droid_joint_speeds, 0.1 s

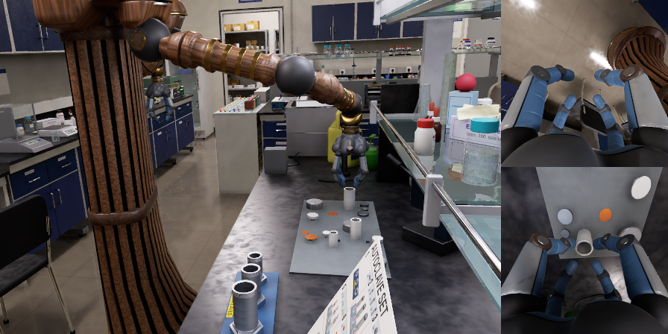R joints 26 77 -105 80 79 -73 -61, 735 -90 119, 0 0 -100, -46 89 0, 51, tips 0 -35 179, 35 0 178, 0 35 179, -35 0 179. L joints -8 -57 96 132 68 -115 108, -55 638 283, 0 0 -100, 90 -43 0, 60, tips 0 40 179, 39 0 178, 0 -39 178, -39 0 178. Torso joints 515. Base. Camera 307 -1537 606, 4 96 -27, 100 -6 -4

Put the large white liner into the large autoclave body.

[0.00, 0.00, 0.00, 0.00, 0.00, 0.00, 0.00, 0.74, 0.000, 0.000, 0.000, 0.000, 0.000, 0.000, 0.000, 0.000, 0.000, 0.000, 0.000, 0.000, 0.00, 0.00, 0.00, 0.00, 0.00, 0.00, 0.00, 0.70, 0.000, 0.000, 0.000, 0.000, 0.000, 0.000, 0.000, 0.000, 0.000, 0.000, 0.000, 0.000, 0.000, 0.000, 0.000, 0.00]
